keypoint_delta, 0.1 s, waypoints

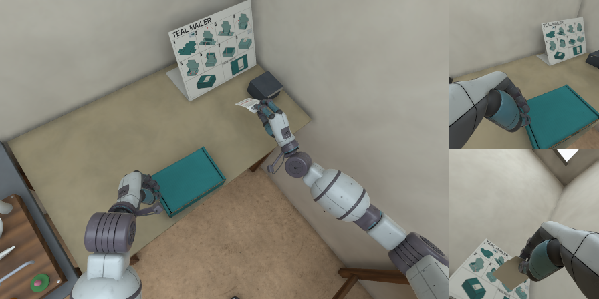R 258 757 521, -46 35 82, -21 -94 28, 0, tips 21 51 152, 30 67 154, 6 65 154. L -91 781 196, 42 90 14, 48 -9 -87, 3, tips 22 -46 154, 30 -70 155, 6 -70 154. Base. Camera 950, 15 90 41, 99 -16 0

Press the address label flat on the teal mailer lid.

R445499420497509495495501498t501512496i500491497m500495498 L508501516497500504502499496t500499499i500500500m500499500 B500501500
